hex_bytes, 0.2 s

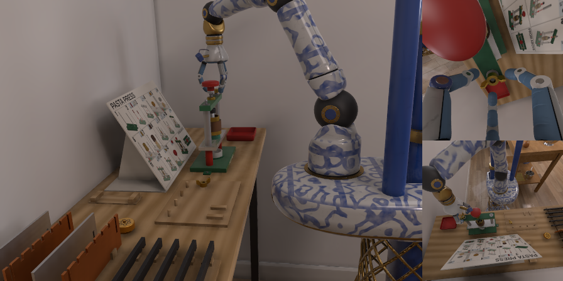R 6 233 1425, -1 100 1, -42 -1 91, 50, tips 0 -34 146, 28 16 146, -28 16 146. Base. Camera 1273, -1 29 96, 100 5 0

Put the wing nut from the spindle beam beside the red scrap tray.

8007F18027FD8047D3A65800800800800800800800800800800800800
